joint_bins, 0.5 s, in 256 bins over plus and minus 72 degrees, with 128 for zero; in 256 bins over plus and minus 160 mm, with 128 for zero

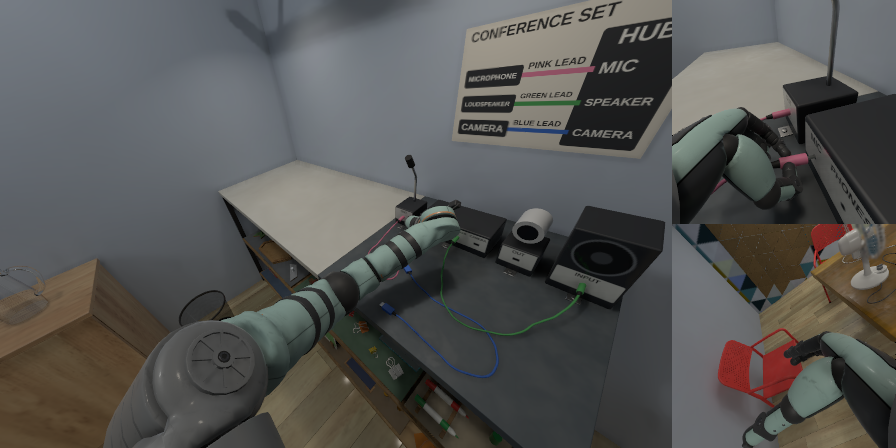R joints 143 18 25 144 -72 -126 44, 148 -401 454, 91 -30 -29, -39 -83 -39, 81, tips 13 -10 103, 18 89 104, 3 90 105. L joints 56 31 -16 68 23 -106 154, 707 374 38, 62 6 -78, 8 -100 -1, 2, tips 13 -26 91, 16 -44 93, 5 -38 52. Torso joints 186. Base. Head 49 27. Camera 159 70 502, 48 67 -56, 74 -65 -15

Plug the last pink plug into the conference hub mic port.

127 128 128 128 128 128 128 255 128 128 128 128 128 128 128 128 128 136 123 127 113 123 129 135 0 129 121 123 129 134 122 128 128 128 128 128 128 128 128 128
